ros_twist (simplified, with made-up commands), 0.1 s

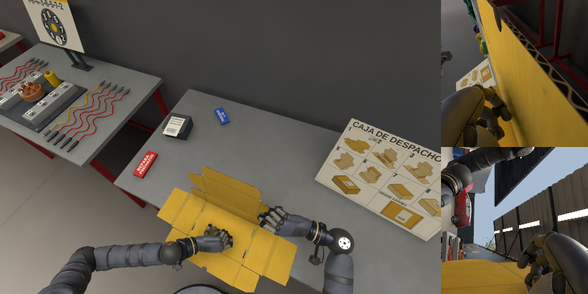R 550 -91 993, 42 86 -28, -69 50 52, 26, tips 16 18 106, 16 75 108, 6 44 74, -10 40 66, -21 39 60. L 466 40 806, 87 -1 -49, 2 100 1, 26, tips 16 -19 106, 16 -76 107, 6 -43 74, -10 -40 66, -21 -39 60. Base. Camera 315 -111 1702, 46 31 -83, 45 -89 -8

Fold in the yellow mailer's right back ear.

right_twist: {linear: {x: 0.186, y: -0.007, z: -0.075}, angular: {x: -0.08, y: 0.09, z: -0.33}}
right_gripper: {position: 0.026}
right_thumb: {thumb_x: 0.000, thumb_y: 0.000, thumb_z: 0.000}
right_index: {index_x: 0.000, index_y: 0.000, index_z: 0.000}
right_middle: {middle_x: 0.000, middle_y: 0.000, middle_z: 0.000}
right_ring: {ring_x: 0.000, ring_y: 0.000, ring_z: 0.000}
right_little: {little_x: 0.000, little_y: 0.000, little_z: 0.000}
left_twist: {linear: {x: 0.000, y: 0.000, z: 0.000}, angular: {x: 0.00, y: 0.00, z: 0.00}}
left_gripper: {position: 0.028}
left_thumb: {thumb_x: 0.000, thumb_y: 0.000, thumb_z: 0.000}
left_index: {index_x: 0.000, index_y: 0.000, index_z: 0.000}
left_middle: {middle_x: 0.000, middle_y: 0.000, middle_z: 0.000}
left_ring: {ring_x: 0.000, ring_y: 0.000, ring_z: 0.000}
left_little: {little_x: 0.000, little_y: 0.000, little_z: 0.000}
cmd_vel: {linear: {x: 0.000, y: 0.000}, angular: {z: 0.00}}
